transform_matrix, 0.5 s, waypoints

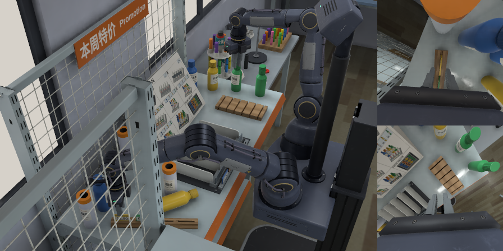R 426 -339 273, 0 0 -100, -57 -82 0, 14. L 555 459 85, 0 0 -100, 40 -92 0, 26. Base. Camera -113 1234 1278, 35 -69 -64, -90 -43 -2
right matrix: 0.822 -0.570 -0.003 0.426 -0.570 -0.822 0.005 -0.339 -0.005 -0.002 -1.000 0.273; gripper: 0.014
left matrix: 0.918 0.397 -0.003 0.555 0.397 -0.918 0.003 0.459 -0.002 -0.004 -1.000 0.085; gripper: 0.026
base: 0.000 0.000 0.000

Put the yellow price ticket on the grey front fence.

right matrix: 0.822 -0.570 -0.003 0.426 -0.570 -0.822 0.006 -0.339 -0.006 -0.003 -1.000 0.272
left matrix: 0.914 0.405 0.003 0.556 0.405 -0.914 -0.003 0.458 0.001 0.004 -1.000 0.038
